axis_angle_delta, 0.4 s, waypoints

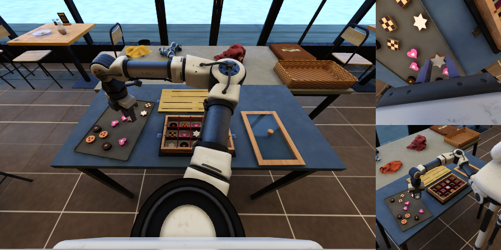R 640 253 73, 1 0 -100, -53 -85 -1, 34. Base. Head 0 52. Camera 245 0 511, 62 0 -78, 0 -100 0

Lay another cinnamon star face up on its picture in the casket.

position: -7.4 -13.8 -0.2; rotation: -0.01 0.06 -1.00 10.4; gripper: 3.2
